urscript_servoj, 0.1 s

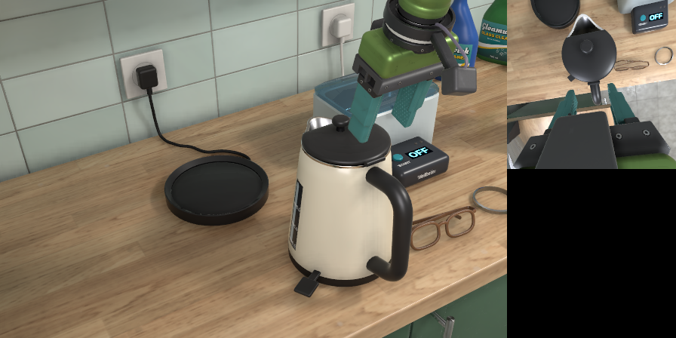R joints 36 1 -21 104 -15 70 -33, 230 -326 264, 20 -20 -96, -70 -71 0, 55. Camera 191 297 615, 25 -79 -56, -96 -28 -4
servoj([0.6252, 0.0158, -0.3652, 1.8127, -0.2642, 1.2215, -0.5748])
rq_move(106)

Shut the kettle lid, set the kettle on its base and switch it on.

servoj([0.6233, -0.0618, -0.3666, 1.9884, -0.2538, 1.0983, -0.5300])
